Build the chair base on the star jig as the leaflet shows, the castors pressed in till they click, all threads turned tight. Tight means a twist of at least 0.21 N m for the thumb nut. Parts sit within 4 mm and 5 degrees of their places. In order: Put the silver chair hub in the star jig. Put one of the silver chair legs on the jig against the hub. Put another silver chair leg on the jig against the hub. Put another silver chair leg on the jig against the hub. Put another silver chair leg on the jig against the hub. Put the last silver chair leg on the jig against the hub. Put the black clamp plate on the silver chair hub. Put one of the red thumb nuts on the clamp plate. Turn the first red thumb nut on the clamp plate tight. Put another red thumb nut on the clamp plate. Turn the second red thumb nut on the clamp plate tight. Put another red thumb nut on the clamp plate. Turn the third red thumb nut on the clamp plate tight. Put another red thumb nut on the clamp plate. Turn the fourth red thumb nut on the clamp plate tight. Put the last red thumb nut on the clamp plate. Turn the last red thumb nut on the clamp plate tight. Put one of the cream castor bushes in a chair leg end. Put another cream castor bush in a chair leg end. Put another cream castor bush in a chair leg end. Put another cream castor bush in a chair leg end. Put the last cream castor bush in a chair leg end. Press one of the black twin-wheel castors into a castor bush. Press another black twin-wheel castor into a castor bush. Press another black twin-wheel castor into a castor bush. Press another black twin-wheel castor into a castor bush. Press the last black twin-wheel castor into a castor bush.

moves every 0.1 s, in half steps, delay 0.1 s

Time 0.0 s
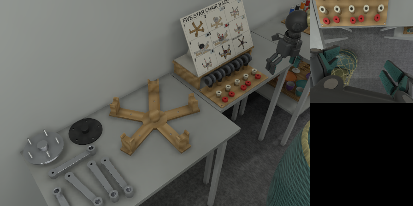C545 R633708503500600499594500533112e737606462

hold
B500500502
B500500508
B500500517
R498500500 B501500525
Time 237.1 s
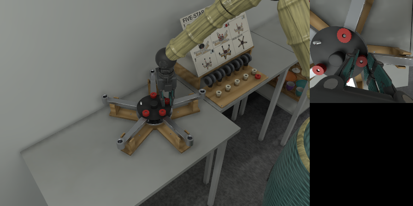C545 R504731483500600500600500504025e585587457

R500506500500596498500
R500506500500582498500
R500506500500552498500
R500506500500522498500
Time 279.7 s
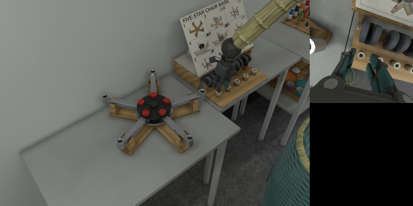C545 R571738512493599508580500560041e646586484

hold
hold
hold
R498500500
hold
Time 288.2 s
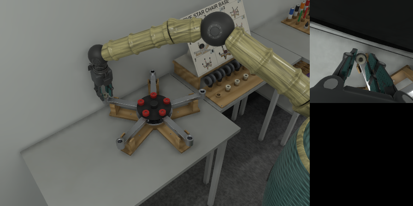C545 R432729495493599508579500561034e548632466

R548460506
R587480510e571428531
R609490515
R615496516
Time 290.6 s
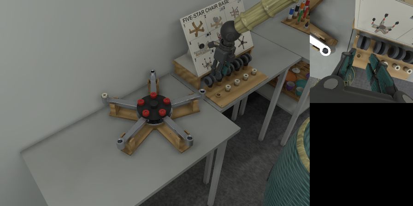C545 R573723520492599508579502561040e663586482

R566550522e521512511
R543560515e490512517
R521558509e471510521
R508546503e468508516
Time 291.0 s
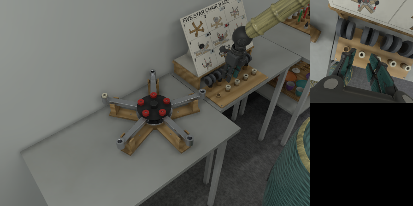C545 R584733523493599508579501561040e666589485

R502524500e479504508
Re492500501
R500498500
hold
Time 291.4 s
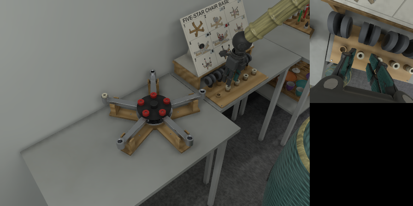C545 R584738523493599508579501561040e662590487

R500500500
hold
R500510498e491504505
R498534498e472508515
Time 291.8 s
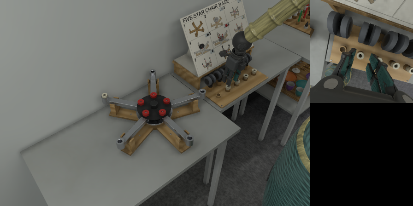C545 R585739523493599508579501561040e661590488

R496548500e459512519
R498546500e459512519
R500530498e472508513
R500512498e487504505
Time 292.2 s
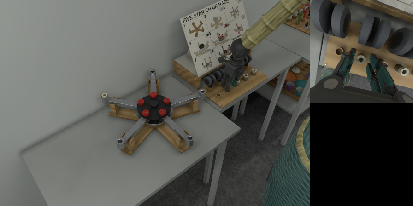C545 R584747523493599508580500561040e654592491

Re496502500
Re500500498
R500498498500500500473e500500500
hold
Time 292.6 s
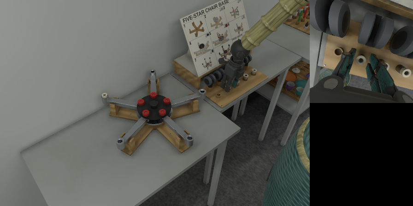C545 R584748523493599508580501561040e652593491

hold
hold
hold
hold
R500500500502500500490
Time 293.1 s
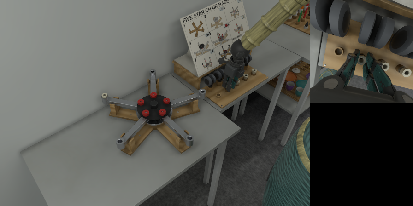C545 R584748523493599508579501561021e652592491

Re500500500
hold
hold
hold
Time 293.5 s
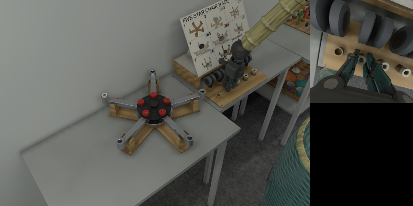C545 R584748523493599509579500561021e653592491

hold
R498478500
R500452500
R500428498
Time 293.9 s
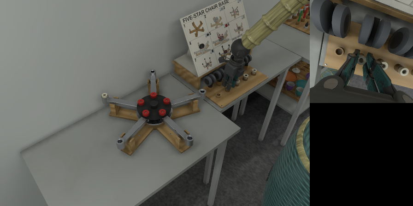C545 R584743523493599509580500561021e657591489

R496416496e562482467
R485416494e550486470
R473422493e518478466
R455430487e471462454
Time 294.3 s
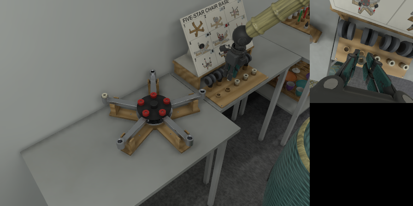C545 R581726522493599509580500561021e666586482

R424446475e436466466
R401466468e421482487
R391488469e411494500
R391498469e409502503
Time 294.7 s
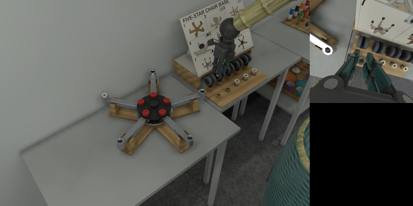C545 R565718517494599509580499561021e654581477

R389500467e409506503
R387500470
R385500486
R388500509
